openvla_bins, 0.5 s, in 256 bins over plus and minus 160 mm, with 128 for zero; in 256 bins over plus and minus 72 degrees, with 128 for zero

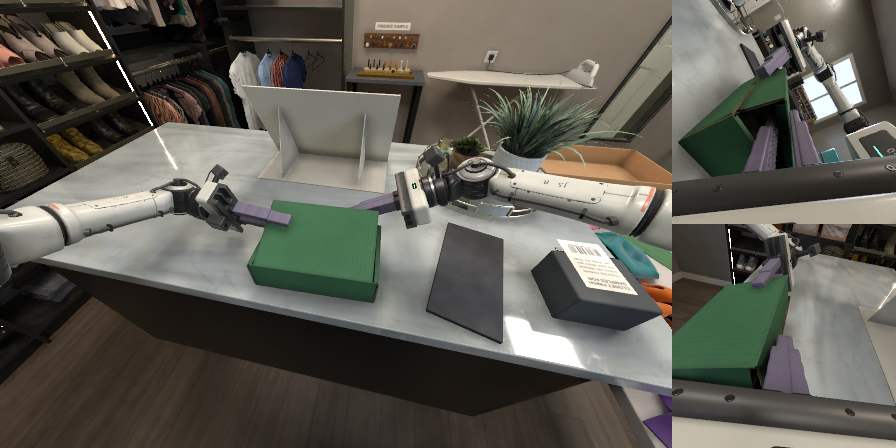R 26 -21 519, -91 24 35, 8 -70 71, 0. L -103 -1 480, 96 22 -15, -3 -46 -89, 18. Base. Head 0 45. Camera 434, 0 -71 -70

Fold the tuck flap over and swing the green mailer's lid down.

129 120 124 128 128 128 1 79 110 131 124 124 128 47 128 128 128 128 128
